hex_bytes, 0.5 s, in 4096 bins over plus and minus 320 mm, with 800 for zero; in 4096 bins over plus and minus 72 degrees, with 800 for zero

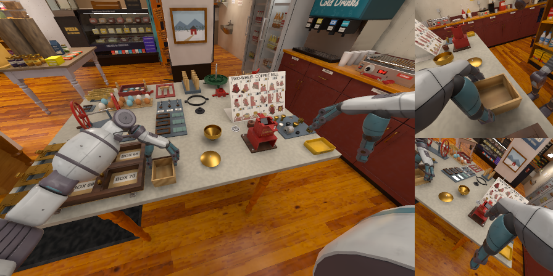R 386 289 296, 0 100 0, -37 0 93, 119, tips 21 -14 152, 30 130 154, 6 130 155. L -210 544 392, 9 93 -35, -97 1 -23, 90, tips 21 -2 153, 34 -113 155, 9 -113 155. Base. Head -22 44. Camera 595, 0 69 72, 100 0 0

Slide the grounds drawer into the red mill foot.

80080080080080080000080080080080080080080080080083180374682580079C5E08007F57FE7FF80A7FE8008097FD800800800800800
